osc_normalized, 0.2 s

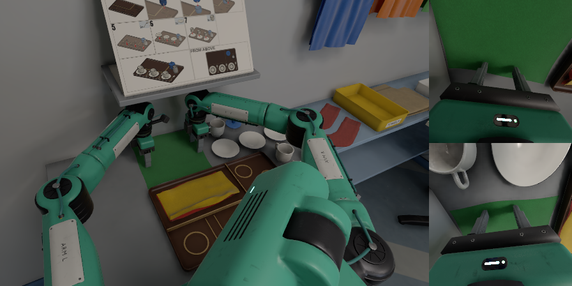R 743 -217 21, 0 0 -100, -100 0 0, 57. L 746 -13 22, 0 0 -100, -100 0 0, 58. Base. Camera -21 170 774, 64 -40 -65, -47 -88 8

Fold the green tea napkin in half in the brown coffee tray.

[-0.007, 0.008, -0.015, 0.000, 0.000, 0.000, -0.05, -0.005, 0.006, -0.019, 0.000, 0.000, 0.000, -0.05, 0.000, 0.000, 0.000]
